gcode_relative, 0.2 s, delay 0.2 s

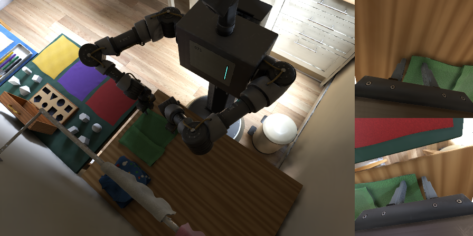R 361 -258 794, 6 0 -100, -100 1 -6, 40. L 362 -52 795, 5 0 -100, 100 -1 5, 40. Base. Camera 618 267 1949, -25 -28 -93, -60 79 -8

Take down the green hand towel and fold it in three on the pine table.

T1 G91 G1 X4.8 Y0.1 Z0.2 A0.0 B-0.2 C-0.1 S29.2
T2 G91 G1 X4.9 Y-0.3 Z0.0 A0.0 B-0.1 C0.0 S27.8
